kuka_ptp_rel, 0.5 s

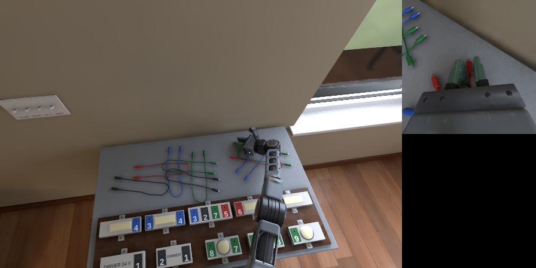R joints 27 73 39 68 68 77, 738 -160 20, 59 66 -47, 75 -67 -1, 22. Torso joints 405. Base. Camera 190 156 1003, 54 -11 -84, -16 -99 2

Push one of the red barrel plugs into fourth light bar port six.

PTP_REL {A1 -0.34, A2 0.09, A3 0.65, A4 0.24, A5 -0.90, A6 -0.60}
